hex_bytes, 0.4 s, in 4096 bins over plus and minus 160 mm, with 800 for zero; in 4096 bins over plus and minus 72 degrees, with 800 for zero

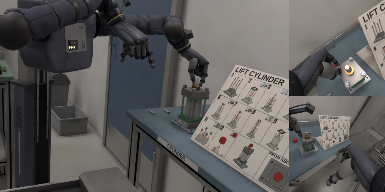R -7 173 1055, 14 97 22, 85 0 -53, 72, tips 15 -12 123, 15 106 124, 6 44 74, -10 40 66, -21 39 60. L 228 260 1220, 6 98 -21, -95 -1 -32, 1, tips 15 -35 124, 16 -57 126, 7 -45 64, -10 -42 57, -22 -41 51. Base. Camera 427, 2 26 97, 100 -9 0

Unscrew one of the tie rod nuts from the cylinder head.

80080080080080080040E8008008008008008008008008008008008008008008007FB80B7F98788035E3FF58008008008008008008008008007FF7F37F37FB7F3803800800800
